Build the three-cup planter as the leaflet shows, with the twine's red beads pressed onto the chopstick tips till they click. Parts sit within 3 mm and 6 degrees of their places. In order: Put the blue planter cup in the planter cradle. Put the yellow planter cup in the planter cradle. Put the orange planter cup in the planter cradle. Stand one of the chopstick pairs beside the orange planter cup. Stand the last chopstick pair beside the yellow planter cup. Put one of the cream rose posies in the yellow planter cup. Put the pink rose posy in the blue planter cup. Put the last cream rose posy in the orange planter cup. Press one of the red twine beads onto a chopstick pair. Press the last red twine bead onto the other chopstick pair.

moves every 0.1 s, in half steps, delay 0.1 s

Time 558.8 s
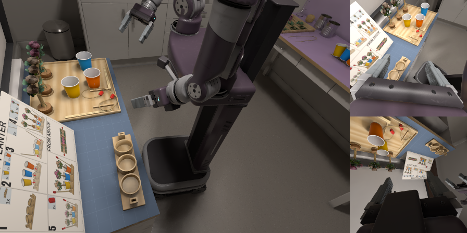C548 R470612461458562434587508452094e506509492 L495615373443570543572517567094e536508363

hold
B499500504
B498502513
B495503525
B493504537
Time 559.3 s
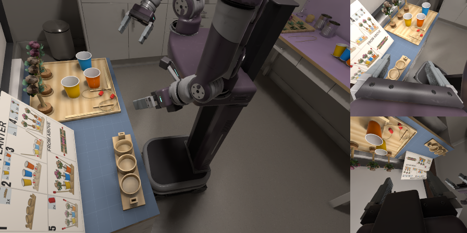C548 R470612459460562433589508454094e506509491 L497615372442570542570517569094e538508362

B491506549
R503498500 B489507558
B487507566
B486507571
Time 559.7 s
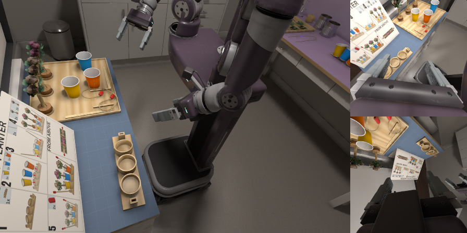C548 R472612444471562427595508469094e502509483 L513616362436570532558517580094e552508360

B486508573
B485508575
B486508574
L502498501 B487508569
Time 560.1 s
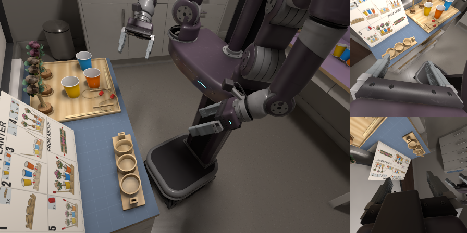C548 R479612424488562422599508491094e500509469 L538616354431570517539517591094e576508360

B488507563
B489506555
B491505545
B493504534
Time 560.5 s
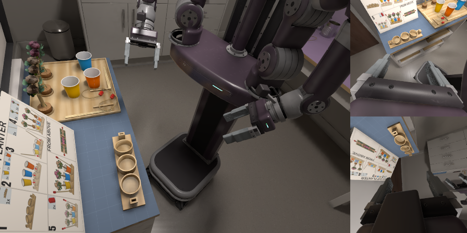C548 R488612409502562422599508510094e500509457 L559615351429570504521517596094e596508365

B496502522
B499501510
hold
hold
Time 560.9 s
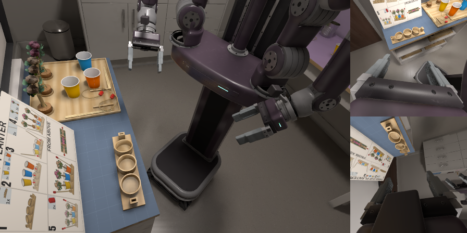C548 R491612405507562422598508515094e501509452 L565615351428570500516517597094e603508368

hold
hold
R495508514506498502500 L507502497504494501500
R488518528513498502500 L512506494510486500480
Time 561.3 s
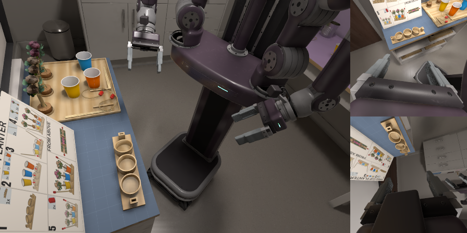C548 R491613406507562422598508515094e501509452 L565615351429570500515516597094e603508368

R478534548524496504500 L521514488520474499500
R469548569533492509500 L530522482527462500460
R462556583539488510500 L535528478533454501460
R457560589542486510500 L536530476535452502460
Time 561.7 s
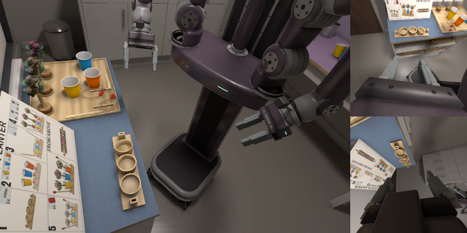C548 R485621418507576436597509522094e498510454 L570619348429570495492499600038e607510363

R455562593542484513500 L538534478535450502466
R452560593541482514500 L537536479537448504500
R449558594540480516500 L534536480537448504500
R445556593540478516500 L534538480537448506500
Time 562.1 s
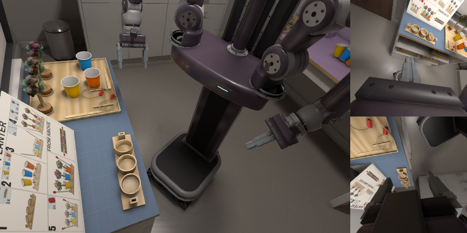C548 R475634438506592461592510537094e489514458 L578627343430570488456472585000e616516355

R437552593539478518500 L534542480537448506500
R434548591538478519500 L534542480536448508500
R428544589538476522500 L531542480535448510500
R422540587537474524500 L530542482535448510500
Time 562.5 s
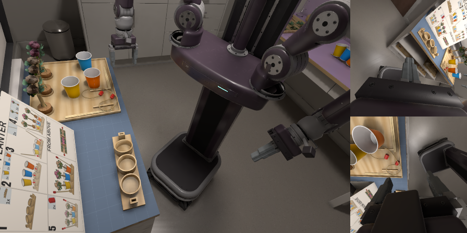C548 R461646458498599488583509555094e479521462 L585636338432570480431448551000e626525348

R417536584536472525500 L530540482534450511500
R413532579533472526500 L526536484529456511500
R408526572532472527500 L520526489521468508500
R401522568531468532500 L512516494512480504500
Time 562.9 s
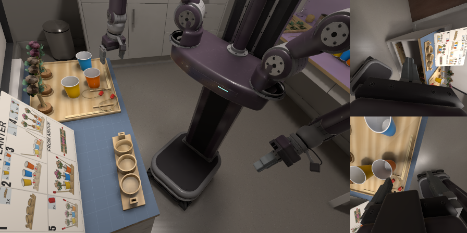C548 R442654476480597510568507573094e473530465 L591645334434570474426434511000e634535344

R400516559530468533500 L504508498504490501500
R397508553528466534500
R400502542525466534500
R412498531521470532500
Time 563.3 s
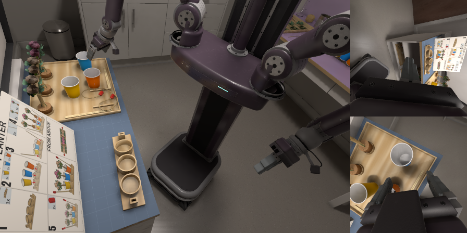C548 R420658488454586521546503589094e472543469 L592647334435570472426433503000e636537343

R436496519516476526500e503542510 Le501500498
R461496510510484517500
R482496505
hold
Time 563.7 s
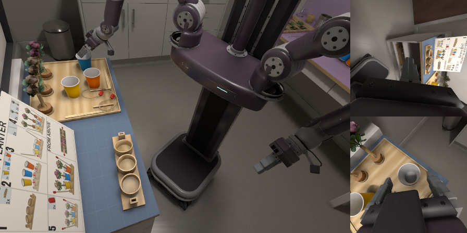C548 R407657492438576521532500595094e471551471 L592646334435571472426433503000e636537343

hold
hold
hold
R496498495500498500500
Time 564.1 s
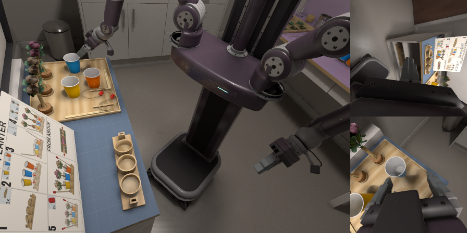C548 R407657492437575521532500595094e471552472 L592646334435571472426433503000e636537343

R489496492
R480496486500496503500
R475496483500494503500
R477496484
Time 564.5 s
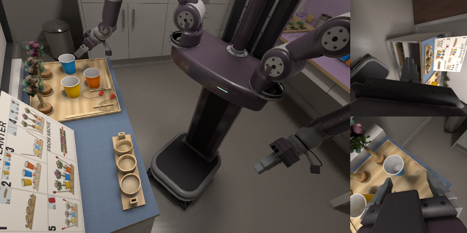C548 R404657490436575519529500596094e470552471 L592646334435571472426433503000e636537343

R482498487500496500500
R492500494
hold
hold
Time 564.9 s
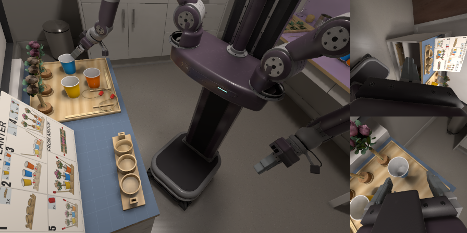C548 R401657488436575518527500596094e469553469 L592646334435571472426433503000e636537343

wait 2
R494498498500496500500
R486500495500490500500
R476500493499480502500
R468500487500472503500
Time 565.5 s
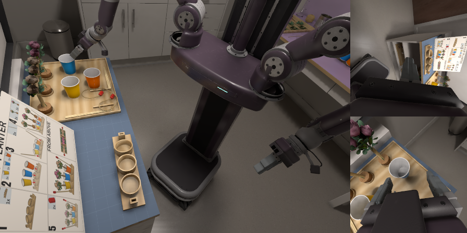C548 R399657487435575516523500597094e468553470 L592646334435571472426433503000e636537343

R465498483500470503500
R468498483499470502500
R479500485499476502500
R490500490499484502500
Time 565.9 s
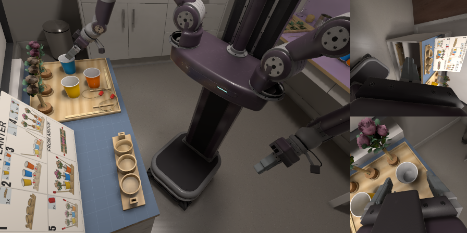C548 R392657484432574501502500600094e465556473 L592646334435571472426433503000e636537343

R496498495
hold
hold
hold
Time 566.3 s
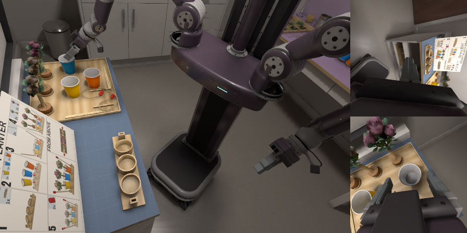C548 R390657483432573496495500600094e463556475 L592646334435571472426433503000e636537343

R500498500
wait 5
R500496500
hold
hold
hold
R498504499
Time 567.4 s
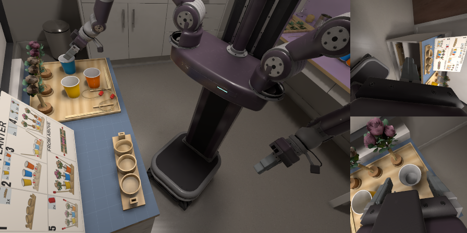C548 R390657483432573496495500600094e463556475 L592646334435571472426433503000e636537343

R493512500
R486522500502498501500
R480530501
R477536501
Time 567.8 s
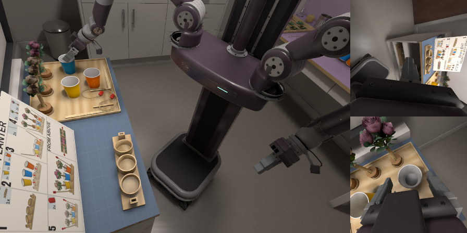C548 R387661483432573496494500600094e462559475 L592646334435571472426433503000e636537343

R476538500
R478530500
R483522500
R490512500
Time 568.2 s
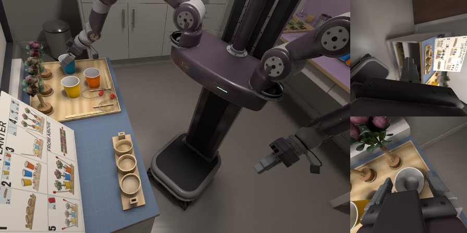C548 R382669483432573496494500600094e458568475 L592646334435571472426433503000e636537343

R496504499
R497500500
R500500500
hold
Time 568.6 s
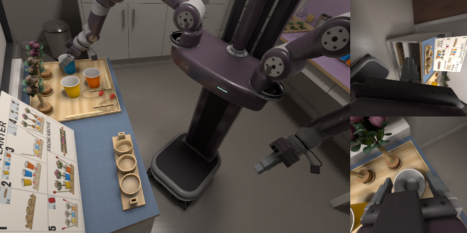C548 R381670483432573496494500600094e457571475 L592646334435571472426433503000e636537343

R502498501500500500478
hold
hold
hold
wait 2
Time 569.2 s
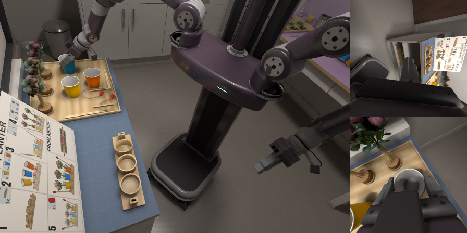C548 R381670483432573496494500600076e457571475 L592646334435571472426433503000e636537343

hold
hold
R500490500
R502478497
R508460489501498498500
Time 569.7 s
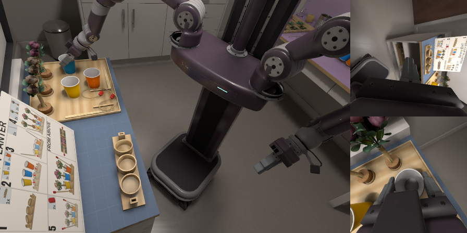C548 R381669483432573496494500600073e457570475 L592646334435571472426433503000e636537343

R516444477501494498500
R531434459501490498500
R545434439501486496500
R557440425501482496500
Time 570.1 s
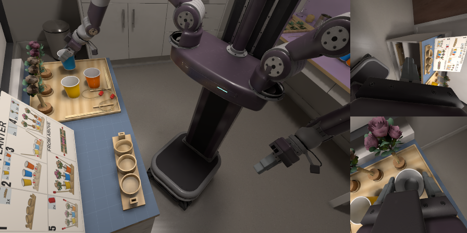C548 R385659478433574494490499600072e460558472 L592646334435571472426433503000e636537343

R565448418501480496500
R570456414501478496500
R574464412502478494500
R576470409499478494500
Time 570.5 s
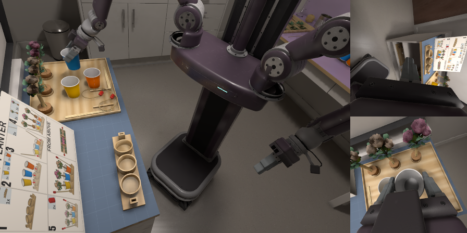C548 R398647461436576486476498597072e468543464 L592647334435571472426433503000e636537343

R579476409499478494500
R580482410501478496500
R582486411500478497500
R583488409498478496500
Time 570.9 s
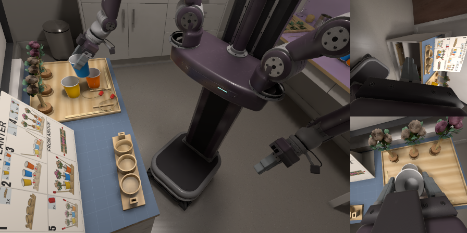C548 R416641441441578477461498592072e477533454 L592647334435571472426433503000e636537343

R583492409498476496500
R583496409497476498500
R583498409497478498500
R586500409498476499500
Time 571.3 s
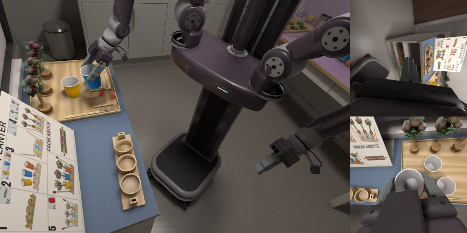C548 R434639422447579468447499585072e486529445 L592647334435571472426433503000e636537343

R586502409498476499500
R585504410497476498500
R585506410496476499500e523502446
R586510409496476499500e519504438
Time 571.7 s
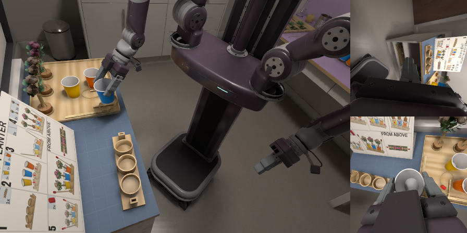C548 R452640402453579460434499575072e495528435 L592647334435571472426433503000e636537343

R585512410496476499500 L500498500
R585514410496476499500
R587514410496476499500
R586516412494476501500
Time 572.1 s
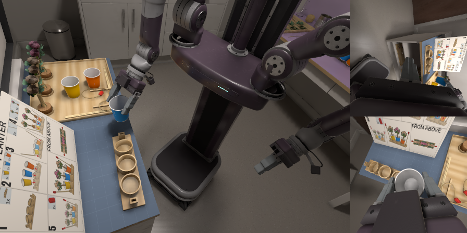C548 R471642382460578451422500563072e501530421 L592646334435571472426433503000e636537343

R584518412494474501500
R582520411494474501500
R581522412494476501500
R575524418494478501500
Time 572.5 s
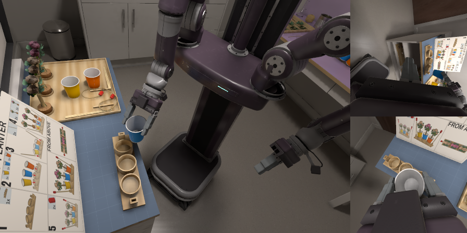C548 R489646363468576443412500548072e511536409 L592646334435571472426433503000e636537343

R566524427494480501500
R547518447496484502500
R529510469497490500500
R515504486498494499500
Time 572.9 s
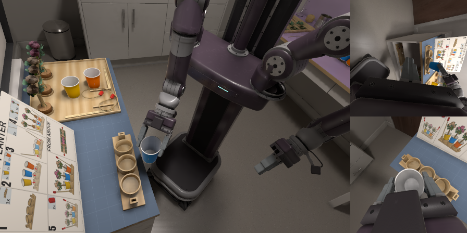C548 R502652347475573437407499536072e519543401 L592646333435571472426433503000e636537343

hold
hold
hold
hold
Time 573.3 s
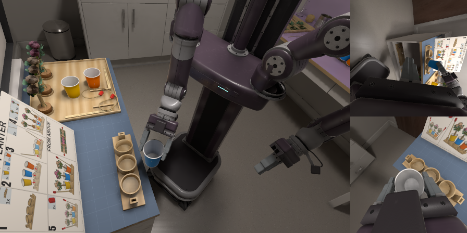C548 R504652345477573436406500534072e519544400 L592646334435571472426433503000e636537343

hold
hold
R498500503
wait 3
R490498503
R481498503
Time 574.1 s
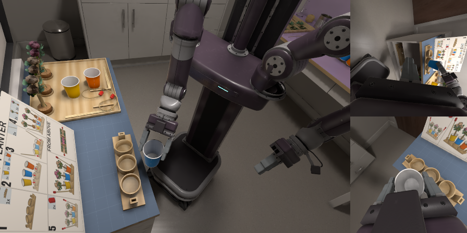C548 R504652345477573436406500534072e519544400 L592646334435571472426433503000e636537343

R466500503
R449502503
R437502502500500497500
R433502502
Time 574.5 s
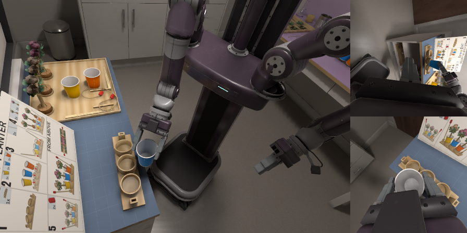C548 R497653345477573436406500534072e514544401 L592646334435571472426433503000e636537343

R439504504
R449506503500500500500
R463512504
R476518503
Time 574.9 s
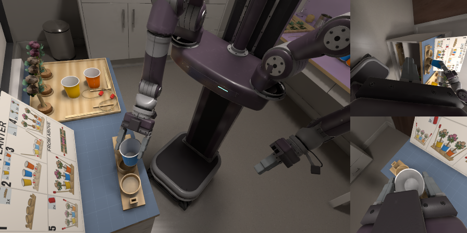C548 R484654345478573436406501533072e504546402 L592646334435571472426433503000e636537343

R489522502
R496524502
R500528503
R500526503
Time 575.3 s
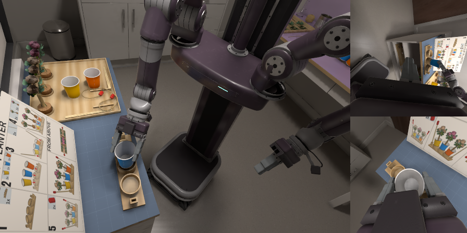C548 R480659345478574436406501533072e501551401 L592646334435571472426433503000e636537343

R500522503
R499518504
R499512504
R499504502
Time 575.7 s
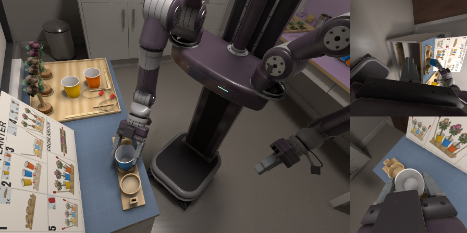C548 R481665345478574436406501533072e500556399 L592646334435571472426433503000e636537343

hold
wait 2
R500500503
R503500502
hold
